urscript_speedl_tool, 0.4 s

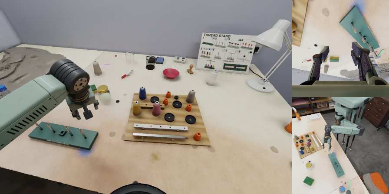R -252 412 368, -23 91 34, -84 -1 -54, 65. Base. Camera 1346, 0 67 74, 100 0 0

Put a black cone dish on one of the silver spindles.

speedl(in_tool([0.007, -0.164, 0.023, -0.46, 0.18, -1.17]), a=5)
rq_move(103)
set_base([0.000, 0.000, 0.000])
